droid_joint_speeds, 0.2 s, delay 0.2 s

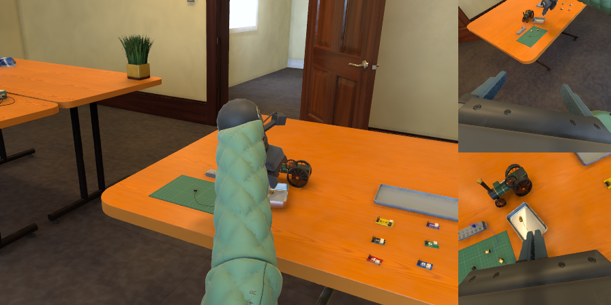R joints 58 31 -45 84 -144 83 37, 1021 -252 71, 58 -4 -81, -6 -100 0, 4. L joints 30 56 -11 144 -113 79 0, 589 232 237, 63 -49 -61, -75 -58 -31, 110. Torso joints 507. Camera 264 -668 466, 76 54 -35, 58 -81 1

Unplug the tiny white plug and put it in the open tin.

[0.05, -0.15, -0.06, -0.32, -0.05, -0.18, -0.06, 1.00, 0.00, 0.00, 0.00, 0.00, 0.00, 0.00, 0.00, 0.00, 0.000]
